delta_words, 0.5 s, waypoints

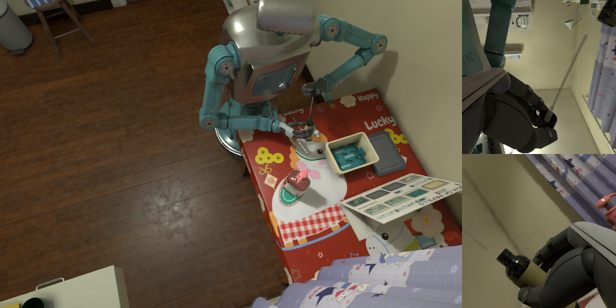R 397 1208 627, 99 -13 11, 5 -42 -91, 30, tips 16 23 125, 21 68 126, 5 68 125. L 380 1041 708, -10 -75 -66, 99 -13 0, 16, tips 16 -31 125, 22 -64 126, 4 -60 125. Base. Camera 2061, 3 93 38, 100 -3 0

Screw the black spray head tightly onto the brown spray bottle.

R right 0 close 15t502521494i499486496m500495498 L right 0 close 15t502487496i499508498m500505499 B500500500
